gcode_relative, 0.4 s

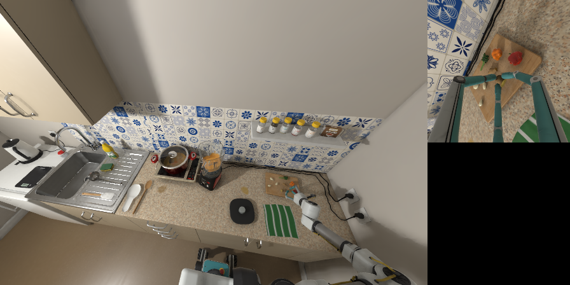R 623 -501 970, 71 -1 -71, -71 0 -71, 18, tips 0 -14 198, 15 6 198, -15 6 198. Base. Camera 54 0 2034, 67 12 -73, 16 -99 -1

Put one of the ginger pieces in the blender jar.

G91 G1 X2.3 Y76.1 Z59.3 A0.4 B1.3 C-3.8 S2.6
